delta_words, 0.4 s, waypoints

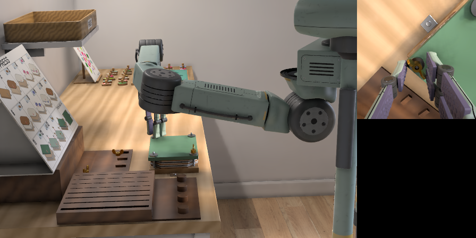R -91 516 1757, 0 100 0, 71 0 -70, 28. Base. Camera 587, -1 27 96, 100 3 0

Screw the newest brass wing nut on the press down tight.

R left 4 up 26 near 3 tipaway 0 close 6 B500500500
